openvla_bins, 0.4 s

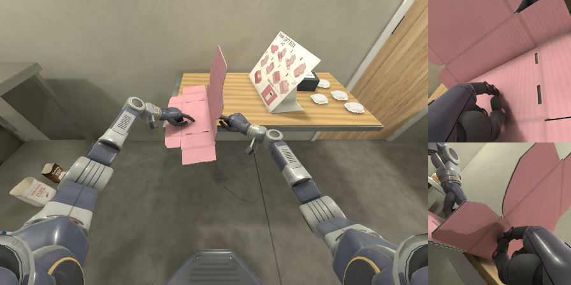R 44 -77 764, -60 7 80, -51 -80 -31, 0, tips 33 78 94, 26 101 123, 6 41 64, -10 38 58, -22 37 54. L -164 -78 796, 22 53 82, -81 57 -15, 0, tips 33 -78 94, 28 -115 119, 5 -40 64, -10 -38 59, -22 -38 55. Base. Head 0 49. Camera 1314, 0 -66 -75

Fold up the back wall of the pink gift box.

108 129 134 109 134 89 0 128 128 128 129 132 127 128 128 128 128 128 128 128 128 128 128 128 128 128 128 128 0 128 128 128 128 130 128 128 128 128 128 128 128 128 128 128 128 128 128 128 128
